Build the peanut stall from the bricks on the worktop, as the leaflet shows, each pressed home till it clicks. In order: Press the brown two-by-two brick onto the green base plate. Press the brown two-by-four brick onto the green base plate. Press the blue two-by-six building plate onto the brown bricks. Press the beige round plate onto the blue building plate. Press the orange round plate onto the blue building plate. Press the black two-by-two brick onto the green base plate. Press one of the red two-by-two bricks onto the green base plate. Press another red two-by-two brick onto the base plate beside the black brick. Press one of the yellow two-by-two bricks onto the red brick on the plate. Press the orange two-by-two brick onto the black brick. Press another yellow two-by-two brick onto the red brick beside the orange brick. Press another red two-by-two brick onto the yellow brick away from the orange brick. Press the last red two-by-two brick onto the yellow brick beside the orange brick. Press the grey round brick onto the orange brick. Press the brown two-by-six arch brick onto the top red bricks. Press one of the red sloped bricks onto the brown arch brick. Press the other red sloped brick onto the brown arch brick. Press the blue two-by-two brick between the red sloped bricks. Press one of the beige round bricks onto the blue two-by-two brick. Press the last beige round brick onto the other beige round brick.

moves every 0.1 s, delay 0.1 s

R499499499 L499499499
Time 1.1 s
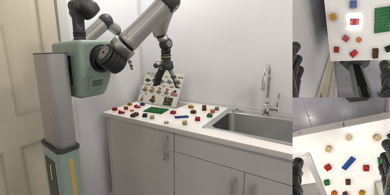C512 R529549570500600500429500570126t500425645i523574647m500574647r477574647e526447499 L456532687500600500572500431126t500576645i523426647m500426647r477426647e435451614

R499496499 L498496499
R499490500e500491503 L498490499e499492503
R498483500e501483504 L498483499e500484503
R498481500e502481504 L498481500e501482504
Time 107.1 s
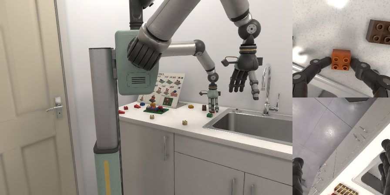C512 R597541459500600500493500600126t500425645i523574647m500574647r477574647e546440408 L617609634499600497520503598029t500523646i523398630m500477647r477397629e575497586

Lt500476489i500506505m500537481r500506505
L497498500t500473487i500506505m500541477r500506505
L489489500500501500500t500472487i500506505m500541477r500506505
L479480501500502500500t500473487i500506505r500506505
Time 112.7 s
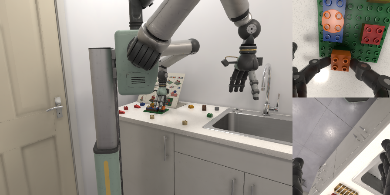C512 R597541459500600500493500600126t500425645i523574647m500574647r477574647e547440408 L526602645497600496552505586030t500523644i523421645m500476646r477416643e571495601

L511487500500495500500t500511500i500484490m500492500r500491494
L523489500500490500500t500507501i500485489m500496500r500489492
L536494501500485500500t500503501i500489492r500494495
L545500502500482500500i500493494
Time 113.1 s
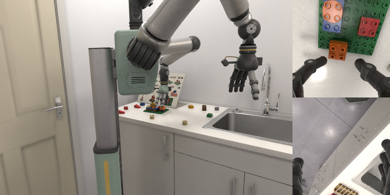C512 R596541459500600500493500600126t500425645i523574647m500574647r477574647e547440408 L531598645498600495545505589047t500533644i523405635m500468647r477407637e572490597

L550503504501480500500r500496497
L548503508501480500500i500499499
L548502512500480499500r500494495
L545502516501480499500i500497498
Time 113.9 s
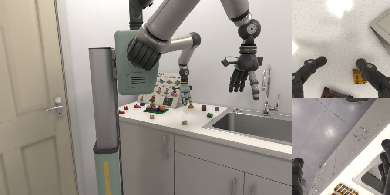C512 R597541459500600500493500600126t500425645i523574647m500574647r477574647e547440408 L571601657500600497487503599048t500534645i523398630m500468647r477402633e571485598

L523503530501486499500r500493494
L515503520501492500500
L507500508r500496496
L502499501r500499499
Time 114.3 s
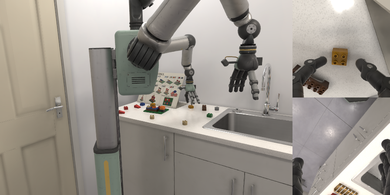C512 R597541460500600500493500600126t500425645i523574647m500574647r477574647e546441408 L582602670501600497467503594048t500534645i523397629m500468647r477398630e566488610

L499499498501500499500
Lr500497497
Lr500497498
L499500499t500498500m500502500r500498498
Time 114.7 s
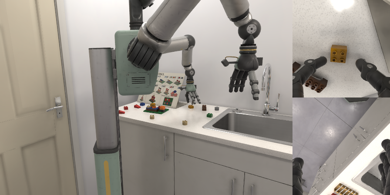C512 R597541459500600500493500600126t500425645i523574647m500574647r477574647e546441408 L583602670501600498466503594048t500534645i523397629m500468647r477399631e566488610

L501506497500501500500t500494500m500505500
L502512494
L500514495t500494500m500505500
L500511497t500494500m500505500
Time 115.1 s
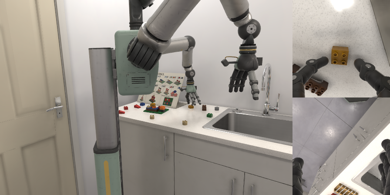C512 R597541459500600500493500600126t500425645i523574647m500574647r477574647e546441408 L583605669501600498467503594041t500530645i523397629m500471647r477397629e566490610

L499506499t500494500m500505500
L499502499t500494500m500505500
Lt500494500m500505500
Lt500499500m500501500
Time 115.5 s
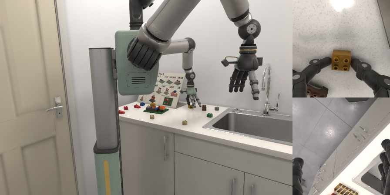C512 R597541459500600500493500600126t500425645i523574647m500574647r477574647e546441408 L584609669501600498467503594030t500524645i523397629m500477647r477397629e566493610

Lt500489496i500503503m500516494r500503503
Lt500479491i500506505m500532485r500506505
Lt500472486i500506505m500541477r500506505
Lt500473487i500506505m500539479r500506505
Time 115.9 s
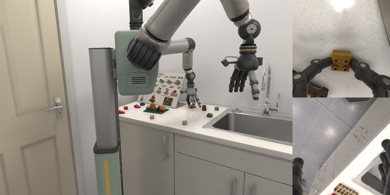C512 R597541459500600500493500600126t500425645i523574647m500574647r477574647e546441408 L584609668501600498467503594025t500522645i523401632m500479646r477401632e566493610

Lt500473487i500506505m500540478r500506505
L499498499i500507505r500506505
Lt500474488i500507505r500506505
hold
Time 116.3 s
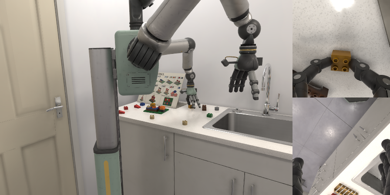C512 R597541459500600500493500600126t500425645i523574647m500574647r477574647e546441408 L584609668501600498467503594025t500521644i523408638m500478646r477408638e566493610

Li500505503
hold
L495493494
L489484487i500503502r500499499
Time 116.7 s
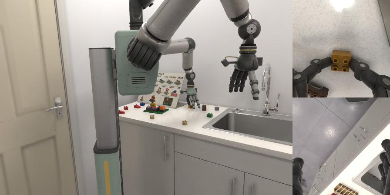C512 R597541459500600500493500600126t500425645i523574647m500574647r477574647e546441408 L584609668501600498467503594025t500521644i523414642m500478646r477412641e566493610

L480483476500496500500
L470492465500490500500
L460497466500485500500
L453495477499483500500i500499499
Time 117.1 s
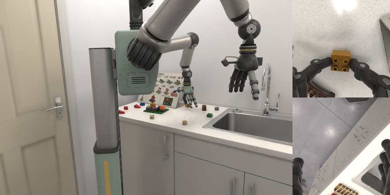C512 R597541459500600500493500600126t500425645i523574647m500574647r477574647e546441408 L574604657502600498458503591025t500521644i523416643m500478646r477415643e569485601

L448492491499482500500
L446492502499482500500
L445491508499483500500i500502501
L444490511500483500500
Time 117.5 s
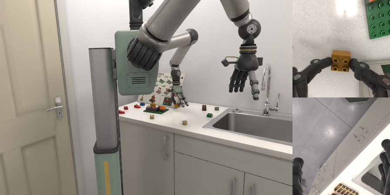C512 R597541459500600500493500600126t500425645i523574647m500574647r477574647e546441408 L551601654503600498435504576025t500521644i523415642m500478646r477416643e568480601

L447491511500483499500
L446491510499482500500
L452493509499485500500
L464496506500491500500
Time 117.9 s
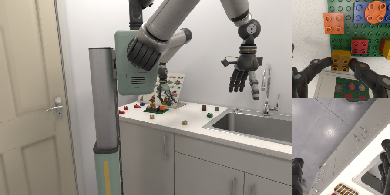C512 R597541459500600500493500600126t500425645i523574647m500574647r477574647e547441408 L528597659504600498418504557025t500521644i523418643m500478646r477416643e561477614

L479499504500496500500
L490501501
L498502499
hold
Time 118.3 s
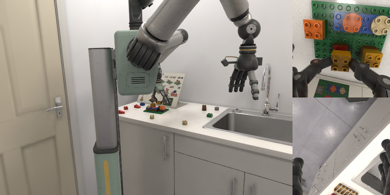C512 R597541459500600500493500600126t500425645i523574647m500574647r477574647e547441408 L521597661504600498415505552025t500521644i523418643m500478646r477416643e557478620

L499499499
hold
hold
L500505499501500501500
